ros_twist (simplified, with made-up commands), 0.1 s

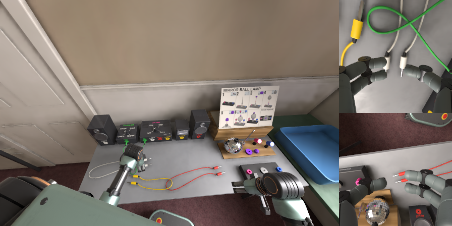R 354 -282 176, 17 4 -98, -25 97 0, 26, tips 0 -22 129, 12 21 130, -12 21 130. L 381 282 53, 17 9 -98, 84 50 20, 26, tips 0 22 130, 12 -21 131, -12 -21 131. Base. Camera 130 21 815, 69 19 -70, 26 -96 0

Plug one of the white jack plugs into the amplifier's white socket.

right_twist: {linear: {x: 0.000, y: 0.000, z: 0.000}, angular: {x: 0.00, y: 0.00, z: 0.00}}
right_gripper: {position: 0.026}
right_thumb: {thumb_x: 0.000, thumb_y: 0.000, thumb_z: 0.000}
right_index: {index_x: 0.000, index_y: 0.000, index_z: 0.000}
right_middle: {middle_x: 0.000, middle_y: 0.000, middle_z: 0.000}
left_twist: {linear: {x: -0.011, y: -0.034, z: -0.051}, angular: {x: 0.02, y: -0.02, z: -0.03}}
left_gripper: {position: 0.026}
left_thumb: {thumb_x: 0.000, thumb_y: 0.000, thumb_z: 0.000}
left_index: {index_x: 0.000, index_y: 0.000, index_z: 0.000}
left_middle: {middle_x: 0.000, middle_y: 0.000, middle_z: 0.000}
cmd_vel: {linear: {x: 0.000, y: 0.000}, angular: {z: 0.00}}
